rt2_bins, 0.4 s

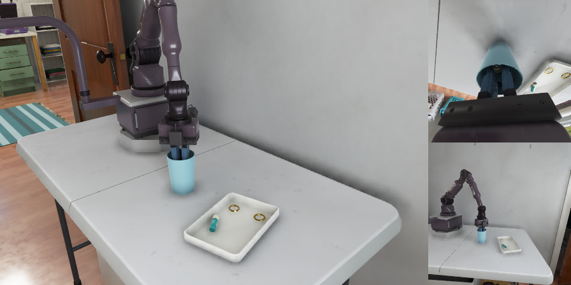R 371 -84 834, 0 0 -100, 63 77 0, 12. Camera 1134 -461 1246, -77 49 -40, 54 84 -2

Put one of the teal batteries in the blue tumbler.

0 128 128 105 128 129 128 181
